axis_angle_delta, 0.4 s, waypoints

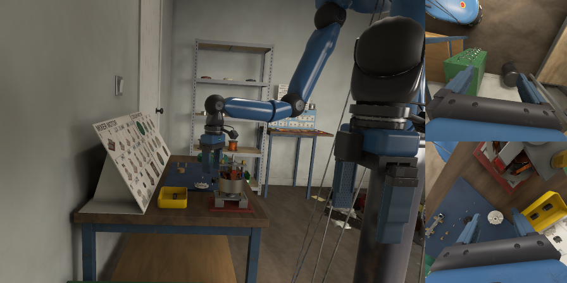R 511 -88 99, 0 0 -100, 57 82 0, 65. L 345 510 201, 0 0 -100, 0 100 0, 94. Base. Camera 589 848 350, -8 -98 -16, -100 7 6

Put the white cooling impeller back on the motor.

right position: 2.9 -3.3 -4.7; rotation: 0.00 -0.01 1.00 32.3
left position: 0.0 0.0 0.0
base: 0.0 0.0 0.0
